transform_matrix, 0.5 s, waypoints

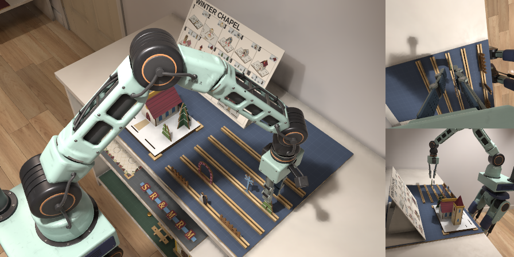R 501 -253 940, 0 0 -100, -100 0 0, 22. Base. Camera -45 -543 1914, 42 48 -77, 75 -66 0
matrix: -0.001 -1.000 -0.004 0.501 -1.000 0.001 -0.001 -0.253 0.001 0.004 -1.000 0.940; gripper: 0.022
base: 0.000 0.000 0.000

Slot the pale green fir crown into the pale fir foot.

matrix: 0.000 -1.000 0.004 0.501 -1.000 0.000 0.003 -0.252 -0.003 -0.004 -1.000 0.916
